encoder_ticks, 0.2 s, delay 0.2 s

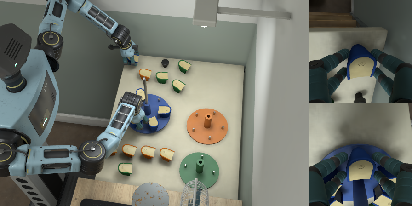R joints 75 -10 -101 68 -96 67 108, 390 169 60, -5 18 -98, -87 47 13, 38, tips 19 -28 130, 19 27 130, -19 31 131, -19 -33 131. L joints 69 105 -106 114 -117 50 113, 305 529 37, 13 19 -97, -3 98 19, 32, tips 19 24 131, 19 -24 131, -19 -29 132, -19 28 132. Torso joints 757. Base. Camera 671 -664 1537, -12 53 -84, 99 16 -4
2903,1931,895,2821,954,2806,3280,38,19,-28,130,19,27,130,-19,31,131,-19,-33,131,2836,3237,840,3341,715,2623,3332,32,19,24,131,19,-24,131,-19,-29,132,-19,28,132,757,0,0,2048

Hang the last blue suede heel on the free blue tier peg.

2972,1998,947,2900,981,2855,3402,60,19,-38,131,19,38,131,-19,38,131,-19,-39,131,2849,3278,891,3386,750,2676,3275,12,19,-1,119,19,15,109,-19,16,107,-19,-17,107,757,0,0,2048
